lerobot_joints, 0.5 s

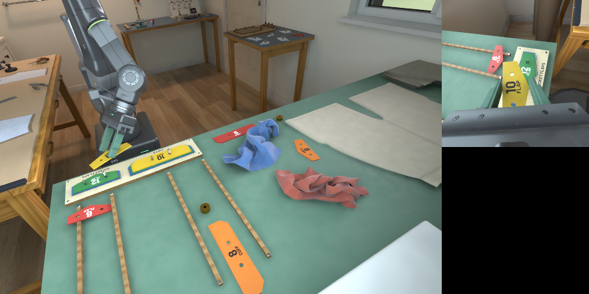R joints -26 15 127 -58 54 -40, 405 -41 887, 32 -61 -73, -93 -36 -11, 51. Torso joints 324. Base. Camera 1059 56 1302, -73 30 -61, 43 90 -8
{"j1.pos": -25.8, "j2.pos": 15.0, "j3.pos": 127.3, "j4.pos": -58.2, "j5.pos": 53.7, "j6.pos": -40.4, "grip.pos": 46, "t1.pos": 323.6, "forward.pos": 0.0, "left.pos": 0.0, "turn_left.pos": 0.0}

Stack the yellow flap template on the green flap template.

{"j1.pos": -15.8, "j2.pos": 26.3, "j3.pos": 121.4, "j4.pos": -53.5, "j5.pos": 60.4, "j6.pos": -36.6, "grip.pos": 39, "t1.pos": 323.7, "forward.pos": 0.0, "left.pos": 0.2, "turn_left.pos": 0.0}
